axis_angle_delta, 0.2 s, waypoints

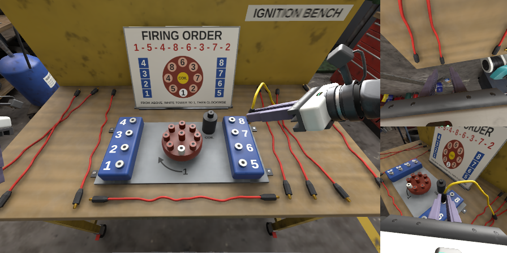R 448 -180 176, 50 52 -69, 66 -74 -8, 16. L 304 533 83, -64 2 -76, -4 -100 0, 38. Base. Head 0 50. Camera 147 0 487, 64 0 -77, 0 -100 0

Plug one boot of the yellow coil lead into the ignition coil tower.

right position: 3.4 4.9 -0.2; rotation: 0.16 -0.96 -0.24 6.3; gripper: 0.0
left rotation: -0.80 0.09 0.59 0.1
base: 0.0 0.0 0.0
